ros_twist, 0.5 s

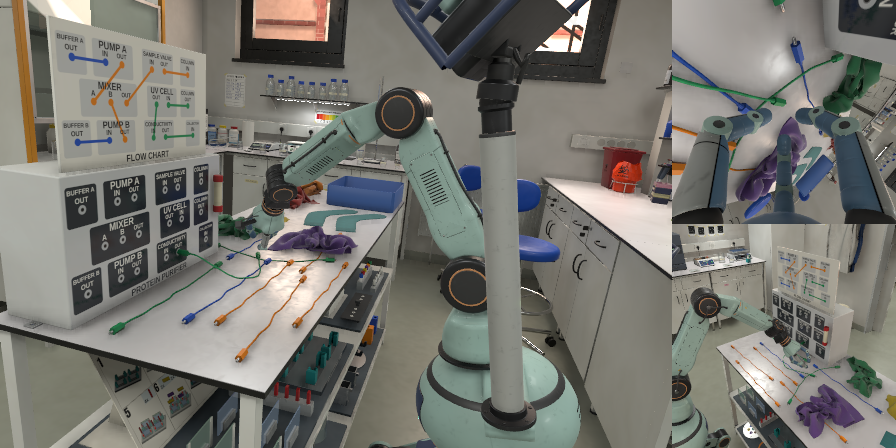R 546 -179 74, 43 -48 -77, 35 -69 63, 32, tips 0 -24 146, 21 12 147, -20 12 146. Base. Camera 10 928 455, 27 -93 -25, -95 -29 8

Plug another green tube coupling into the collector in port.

twist: {linear: {x: 0.031, y: -0.034, z: -0.060}, angular: {x: -0.18, y: 0.15, z: -0.11}}
gripper: {position: 0.032}
thumb: {thumb_x: 0.000, thumb_y: 0.000, thumb_z: 0.000}
index: {index_x: 0.000, index_y: 0.000, index_z: 0.000}
middle: {middle_x: 0.000, middle_y: 0.000, middle_z: 0.000}
cmd_vel: {linear: {x: 0.000, y: 0.000}, angular: {z: 0.000}}
